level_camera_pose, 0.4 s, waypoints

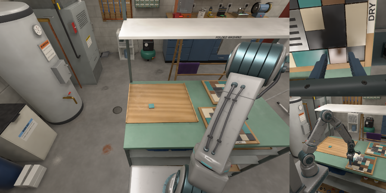R 428 682 372, 0 100 0, 2 0 -100, 44. Base. Camera 717, 0 72 69, 100 0 0
R607671343500600500502500400044 B500500500

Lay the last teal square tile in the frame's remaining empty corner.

R599664347500600500503500400048
